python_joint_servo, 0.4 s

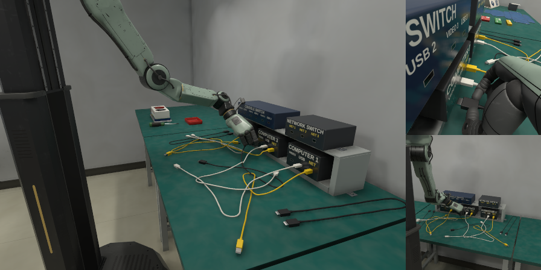R joints -28 26 49 -48 -71 133, 693 144 844, 46 6 -89, 16 -99 1, 6, tips 22 38 129, 24 72 132, 8 54 76, -13 52 67. Torso joints 794. Base. Camera 392 -838 1211, 6 95 -30, 100 -7 -2
arm.servo_j([-0.486, 0.457, 0.854, -0.831, -1.237, 2.318])
arm.gripper.move(0.006)
arm.move_thumb(0.022, 0.038, 0.129)
arm.move_index(0.024, 0.072, 0.132)
arm.move_middle(0.008, 0.054, 0.076)
arm.move_ring(-0.013, 0.052, 0.067)
torso.move(0.794)
base.move(0.000, 0.000, 0.000)

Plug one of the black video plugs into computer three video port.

arm.servo_j([-0.482, 0.496, 0.789, -0.838, -1.223, 2.341])
arm.gripper.move(0.000)
arm.move_thumb(0.024, 0.049, 0.125)
arm.move_index(0.026, 0.061, 0.126)
